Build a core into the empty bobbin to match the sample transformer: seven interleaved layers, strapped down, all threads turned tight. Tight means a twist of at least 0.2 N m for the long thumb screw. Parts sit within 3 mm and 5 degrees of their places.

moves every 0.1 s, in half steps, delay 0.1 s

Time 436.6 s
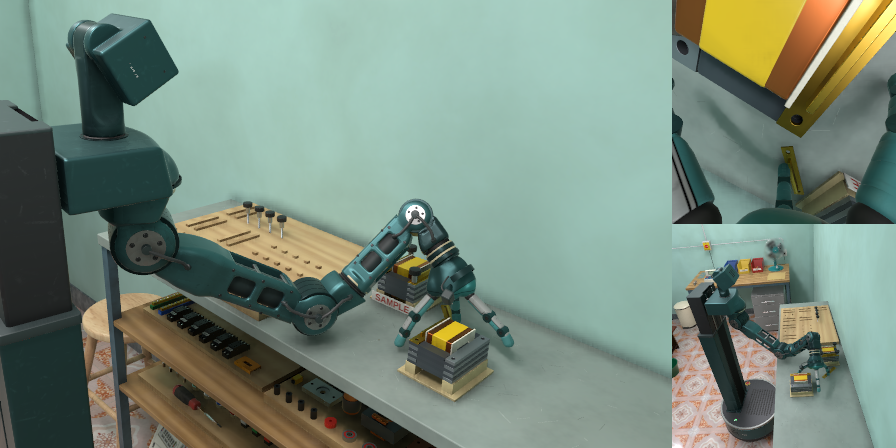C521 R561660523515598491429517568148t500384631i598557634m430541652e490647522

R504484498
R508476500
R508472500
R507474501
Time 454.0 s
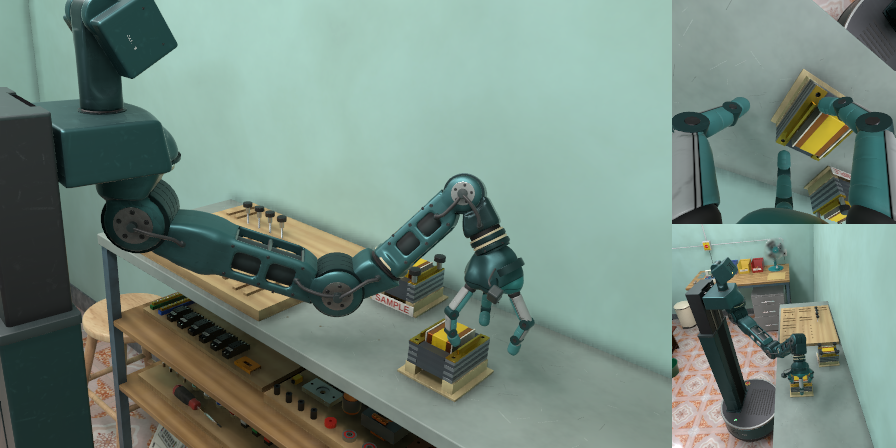C521 R565637488500600500427500568090t500447652i546527652m454527652e502622499

hold
hold
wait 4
R499498501
R499490501e499492501
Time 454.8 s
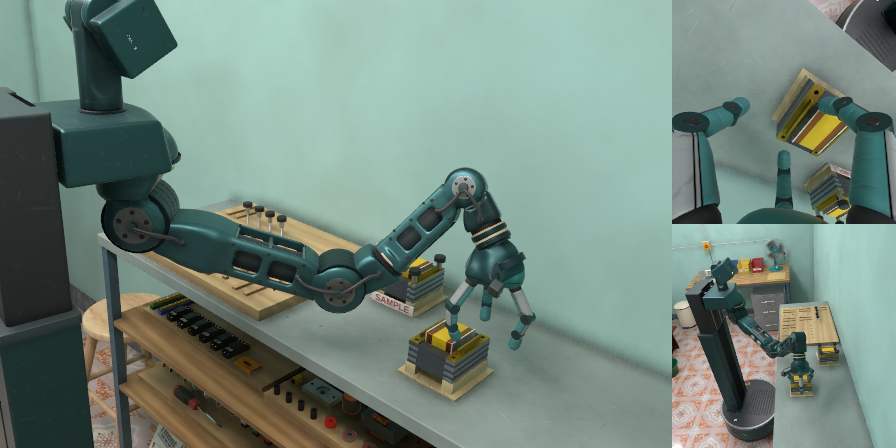C521 R565635488500600500427500568090t500447652i546527652m454527652e502621499

R500478500e499480501
R500466500e500468500
R500458500e500462500
R500454500e501458501
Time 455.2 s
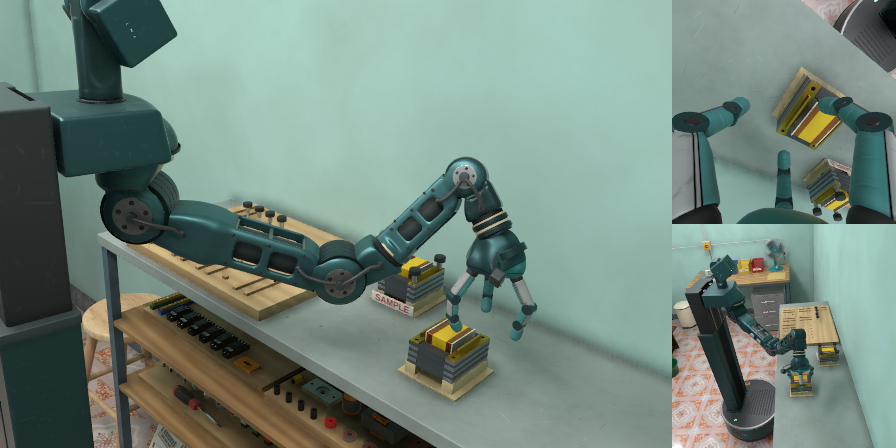C521 R565630488500600500427500568090t500447652i546527652m454527652e502617499

R500458500e500460500
R500462500e499464501
R500466500e499466501
R500466500e499466501
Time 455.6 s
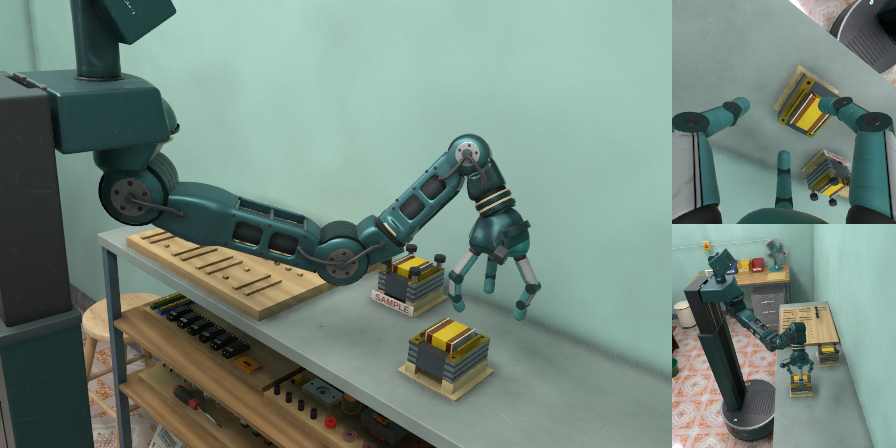C521 R565621488500600500427500568090t500447652i546527652m454527652e503608499

R500462500e500464500
R500464500e500466500
R500468500e499470501
R500470500e497472500
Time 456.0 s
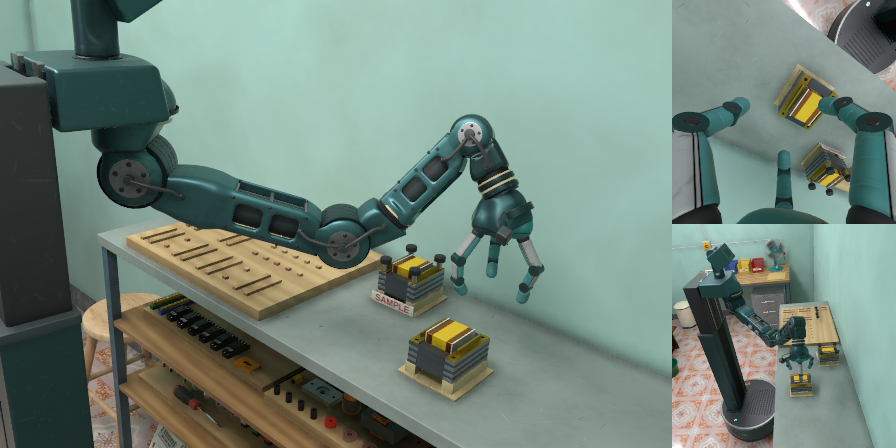C521 R565613488500600500427500568090t500447652i546527652m454527652e503600499

R500468500e499468501
R500464500e499466501
R500466500e499468501
R500470500e497470500
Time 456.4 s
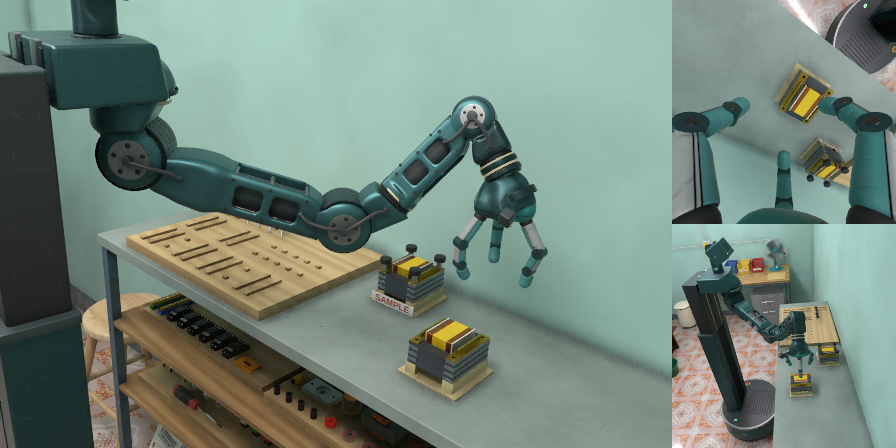C521 R565606488500600500427500568090t500447652i546527652m454527652e503593499

R500466500e497466500
R500460500e499462501
R500462500e499464501
R500464500e499466501
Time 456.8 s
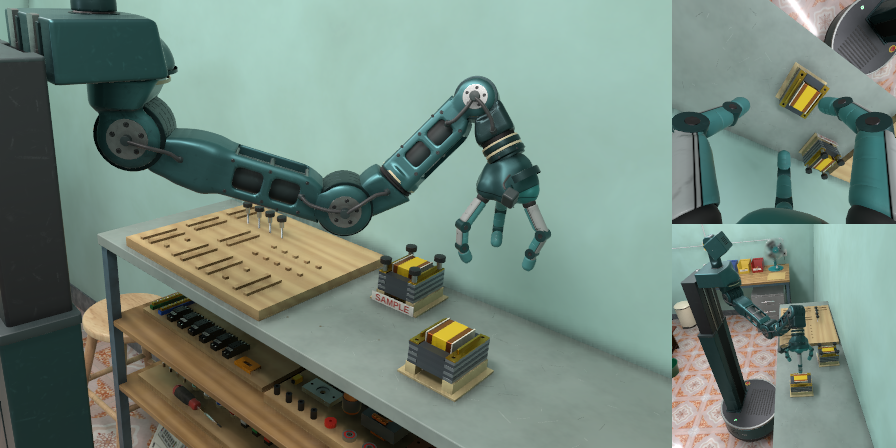C521 R565598488500600500427500568090t500447652i546527652m454527652e503585499

R500466500e499466501
R500462500e499464501
R500462500e499464501
R499464501e499466501
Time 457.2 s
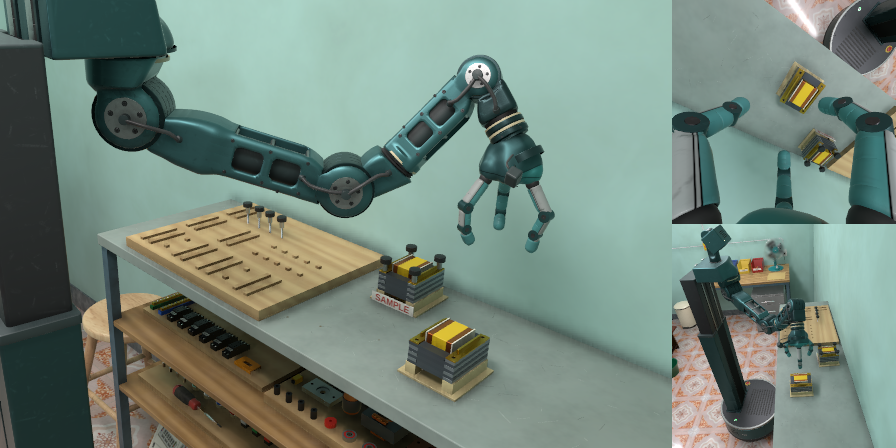C521 R565591488500600500427500568090t500447652i546527652m454527652e503578499

R499470501e497470500
R500478500e496476502
Re497486500
hold
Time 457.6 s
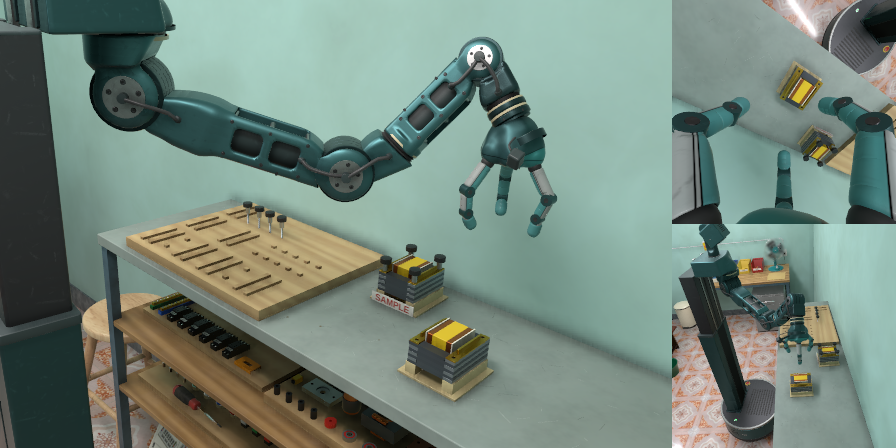C521 R565585488500600500427500568090t500447652i546527652m454527652e502571499

hold
hold
hold
R492502512499496499500t500505500i496498500m504498500
R483508528500492497500t500510500i491495500m509495500
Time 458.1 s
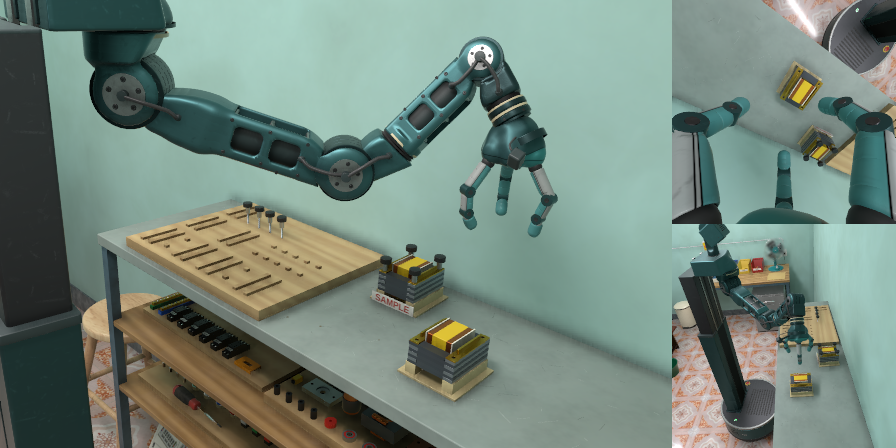C521 R565585488500600500427500568090t500447652i546527652m454527652e502571499

R472520551501484499500t500512500i489494500m510494500
R463526569500478500500t500512500i490494500m510494500
R452534587499472499500t500512500i490494500m510494500
R447538598500466497500t500512500i490494500m510494500
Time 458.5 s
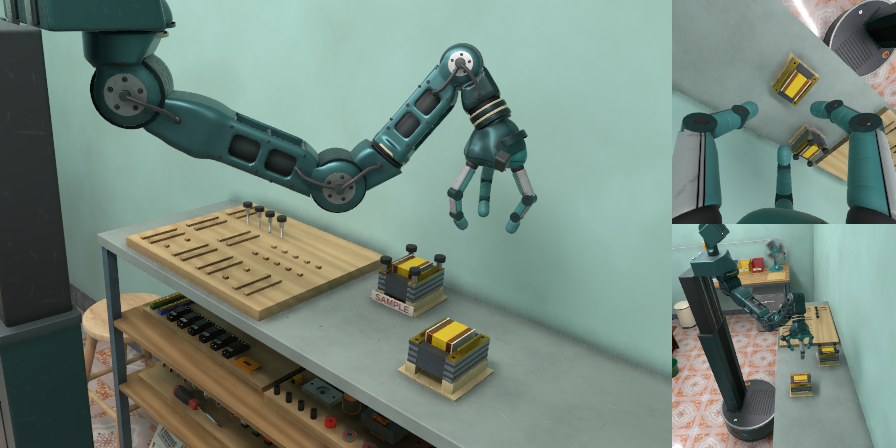C521 R560589497501600500420501560067t500459653i536521652m463521652e499579504

R444540601501464499500t500507500i490494500m510494500
R443538600501466499500t500505500i496498500m504498500
R441536598500466500500t500503500i496498500m504498500
R441534598500464500500t500508498i492495497m508495497
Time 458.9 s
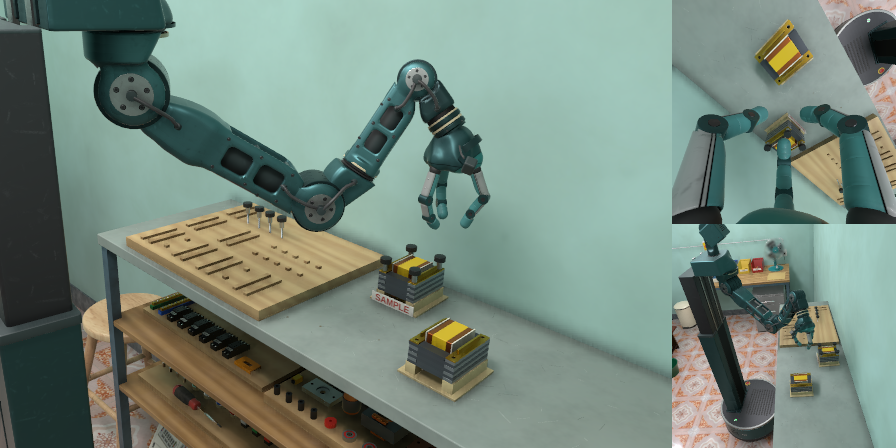C521 R548597519504600500408503538043t500470653i526515652m474515652e490591515

R440534600501464501500t500502500i498499500m502499500
R438534598501464501500t500506498i493496497m507496497
R437530597500464503500t500497501i502501501m498501501
R436528596499464501500i502501501
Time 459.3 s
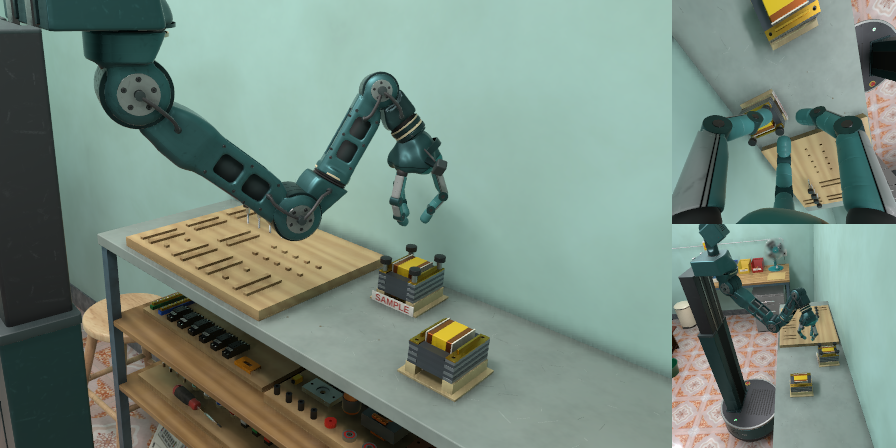C521 R535604540503600501401503512033t500475652i521512651m478512651e479600524

R433528596499464501500
R433528596500462503500m498501501
R433528596500462503500
R433528596500464503500
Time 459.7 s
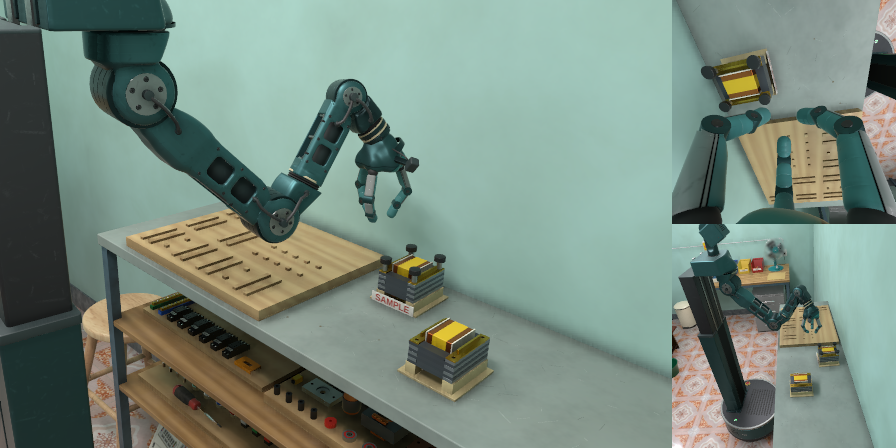C521 R521611560502600501401502485037t500473652i523513652m477513652e469605533

R433530596500464503500
R433530596501464501500
R434530594500464500500
R434530594500464500500
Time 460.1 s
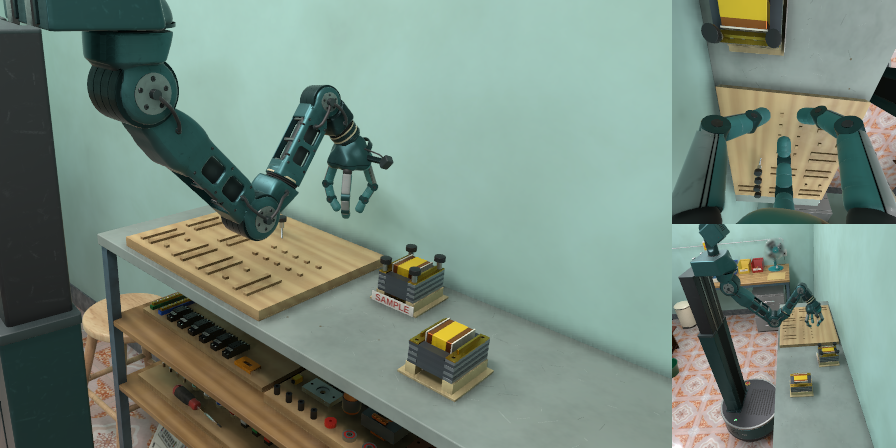C521 R506617581501600500409501459037t500473652i523513652m477513652e459607540

R436532596501466501500
R434532597501466501500
R436532596501466501500
R437532597503466500500
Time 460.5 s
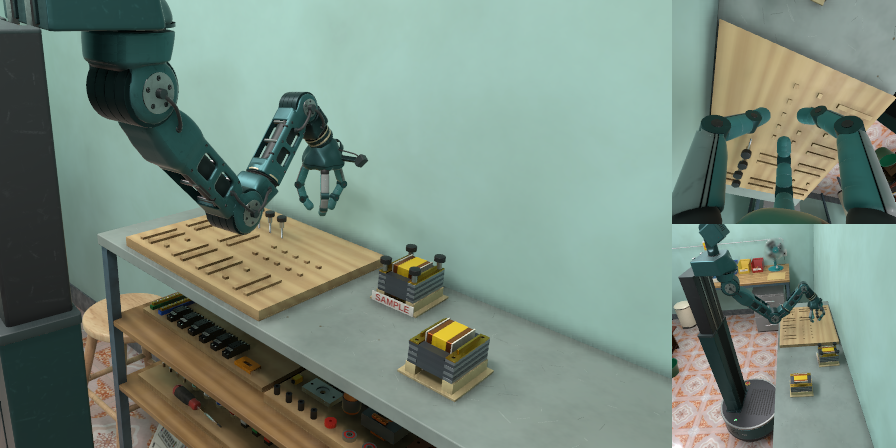C521 R492624601500600500423500437037t500472652i523513652m477513652e451607546

R437532597503468500500
R437530594503470500500
R442528588501472499500
R450524577501476499500
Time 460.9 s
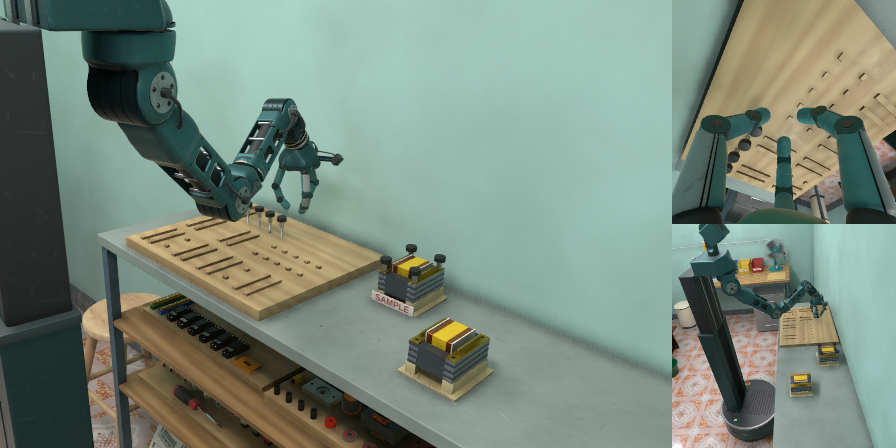C521 R478631622500600500440500420037t500472652i523513652m477513652e445603554

R464518556501484501500
R479510535501490501500
R491504516
R499500504503498500500
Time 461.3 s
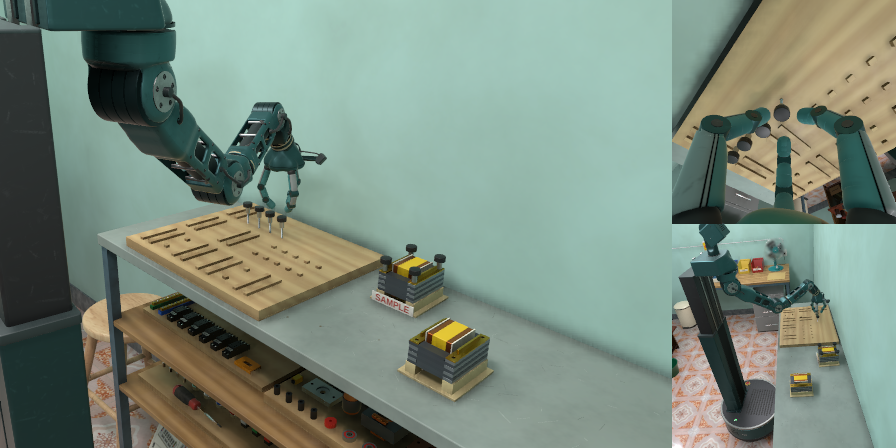C521 R470635635500600499451499413037t500472652i523513652m477513652e442598560

hold
hold
hold
hold
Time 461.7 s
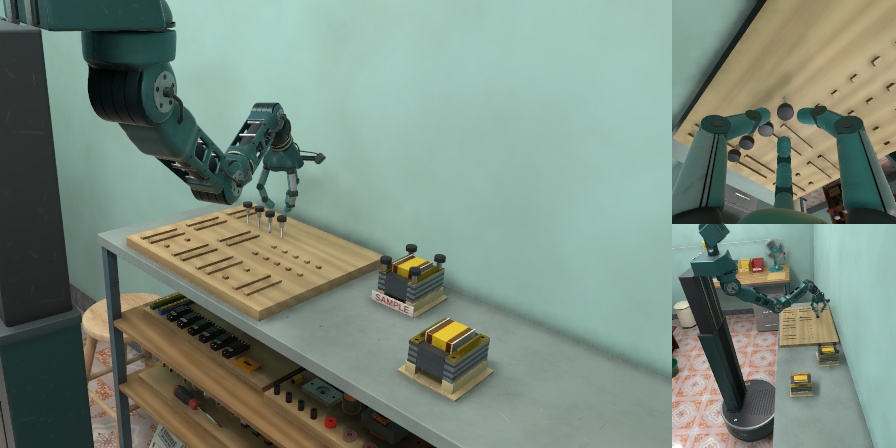C521 R469635635500600500452500412037t500472652i523513652m477513652e441598560

hold
R500506500
R501514499
R501522499
R501528499
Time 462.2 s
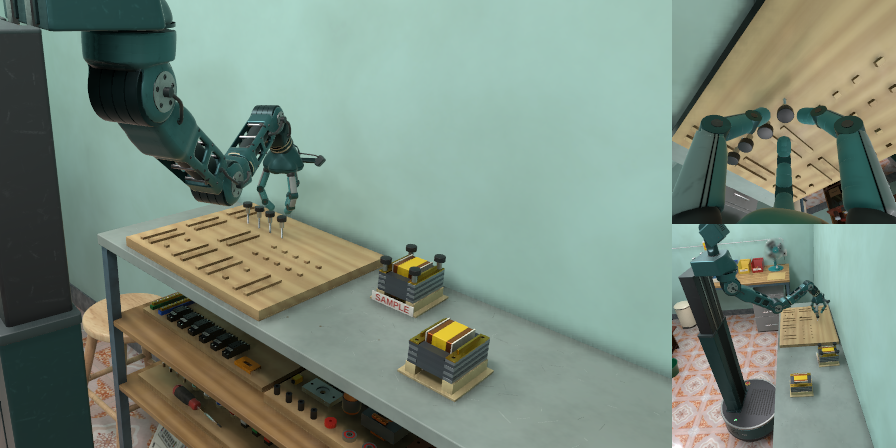C521 R470637635500600500452500412037t500472652i523513652m477513652e441598559

R499528499
R500526497
R500516500
R500508500
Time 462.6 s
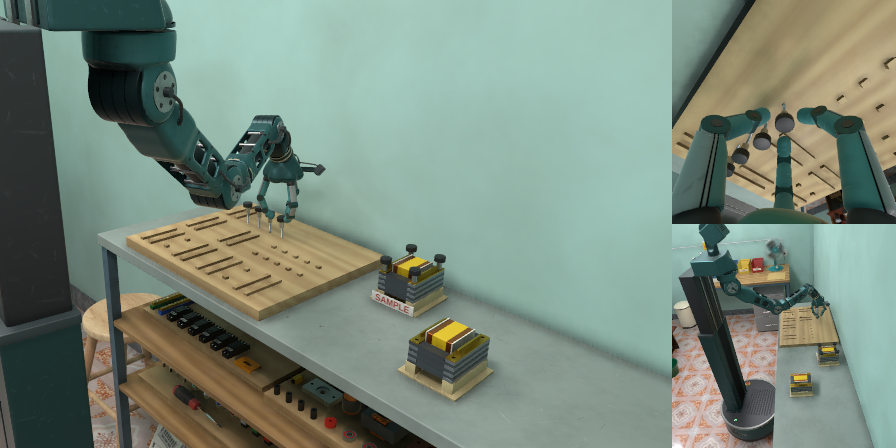C521 R470643635500600500452500412037t500472652i523513652m477513652e441600558

hold
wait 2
Rt500505500i496498500m504498500
hold
Rt500505500m504498500
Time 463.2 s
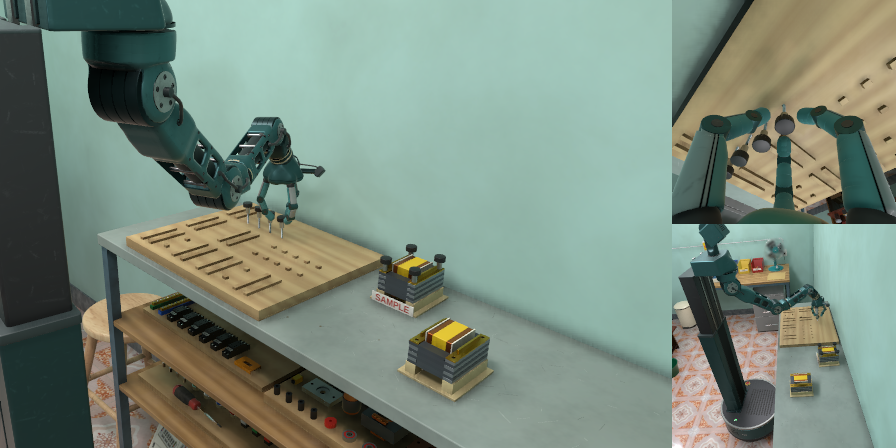C521 R469643635500600500452500412036t500473653i523513652m477513652e441600558

Rt500505500i496498500m504498500
Rt500505500i496498500m504498500
Rt500505500i496498500m504498500
Rt500505500i496498500m504497500
